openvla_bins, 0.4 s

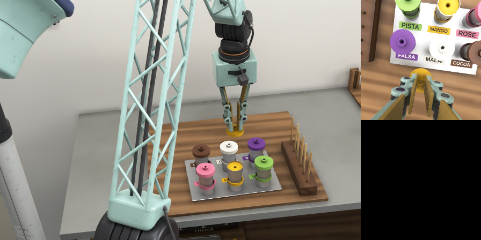R 172 8 1567, 7 81 59, -99 13 -5, 16. Base. Camera 1047, -7 -82 -57

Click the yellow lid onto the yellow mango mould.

119 129 58 128 128 128 18 128 128 128
